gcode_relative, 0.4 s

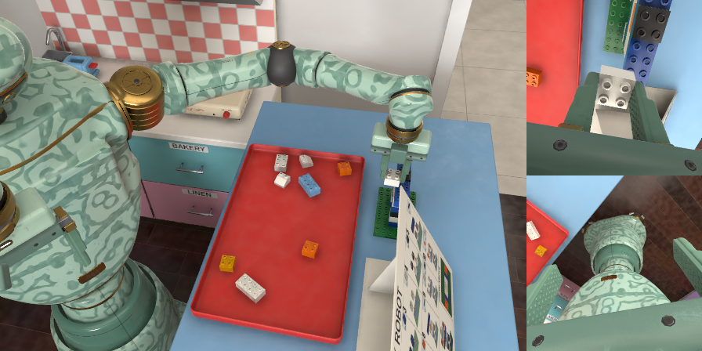R 404 -78 473, 0 0 -100, 0 -100 0, 110. L 456 601 198, 0 -1 -100, 86 51 -1, 30. Base. Camera 828 -48 964, -54 42 -73, 66 75 -6

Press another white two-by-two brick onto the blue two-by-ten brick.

T1 G91 G1 X0.3 Y0.0 Z-0.1
T2 G91 G1 X18.2 Y4.7 Z-19.1 A-0.1 B-0.3 C1.6 S0.0
